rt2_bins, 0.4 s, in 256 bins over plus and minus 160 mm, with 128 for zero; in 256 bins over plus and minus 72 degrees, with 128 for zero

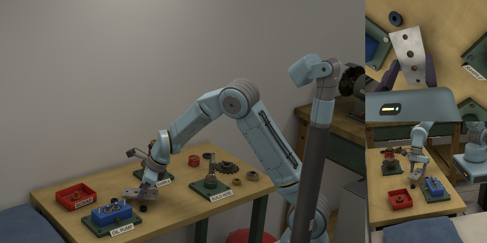R 560 258 47, 28 32 -91, 75 -66 0, 55. Base. Camera -824 1228 1029, 71 -58 -40, -61 -79 6

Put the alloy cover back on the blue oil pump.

0 113 191 164 126 129 164 93 128 128 128
